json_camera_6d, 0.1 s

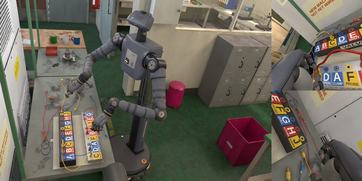R -495 45 1761, -30 67 68, -76 27 -59, 35, tips 15 12 111, 15 81 112, 6 44 74, -10 40 66, -22 39 60. L -255 267 1493, -16 87 47, 72 -23 66, 3, tips 18 -33 107, 19 -57 107, 7 -45 62, -10 -44 56, -22 -42 51. Base. Camera 1237, 14 -82 -55
{"right": {"position": [-0.495, 0.045, 1.761], "rotation": [0.581, 0.692, -0.429, -0.758, 0.268, -0.595], "gripper": 0.035, "thumb": [0.015, 0.012, 0.111], "index": [0.015, 0.081, 0.112], "middle": [0.006, 0.044, 0.074], "ring": [-0.010, 0.040, 0.066], "little": [-0.022, 0.039, 0.060]}, "left": {"position": [-0.255, 0.267, 1.493], "rotation": [-0.678, -0.444, 0.586, 0.717, -0.226, 0.659], "gripper": 0.003, "thumb": [0.018, -0.033, 0.107], "index": [0.019, -0.057, 0.107], "middle": [0.007, -0.045, 0.062], "ring": [-0.010, -0.044, 0.056], "little": [-0.022, -0.042, 0.051]}, "base": [0.000, 0.000, 0.000]}

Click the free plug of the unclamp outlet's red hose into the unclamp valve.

{"right": {"position": [-0.495, 0.045, 1.761], "rotation": [0.581, 0.692, -0.429, -0.758, 0.268, -0.595], "gripper": 0.035, "thumb": [0.015, 0.012, 0.111], "index": [0.015, 0.081, 0.112], "middle": [0.006, 0.044, 0.074], "ring": [-0.010, 0.040, 0.066], "little": [-0.022, 0.039, 0.060]}, "left": {"position": [-0.290, 0.268, 1.484], "rotation": [-0.705, -0.542, 0.457, 0.662, -0.271, 0.699], "gripper": 0.000, "thumb": [0.018, -0.041, 0.102], "index": [0.022, -0.046, 0.100], "middle": [0.007, -0.045, 0.063], "ring": [-0.010, -0.043, 0.055], "little": [-0.021, -0.042, 0.051]}, "base": [0.000, 0.000, 0.000]}
